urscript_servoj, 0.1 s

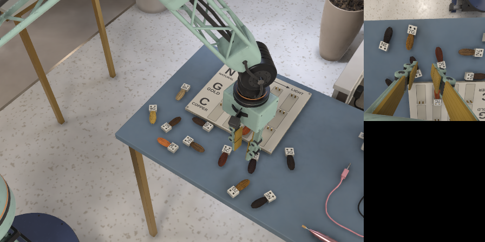R joints -45 52 92 1 35 144, 635 602 76, 0 1 -100, -99 16 0, 40. Torso joints 227. Camera 914 -45 1082, -38 49 -78, 81 58 -3
servoj([-0.7807, 0.9068, 1.6129, 0.0112, 0.6099, 2.5063])
rq_move(197)
set_torso([0.227])

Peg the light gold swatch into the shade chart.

servoj([-0.7177, 0.8877, 1.6747, -0.0018, 0.5777, 2.5174])
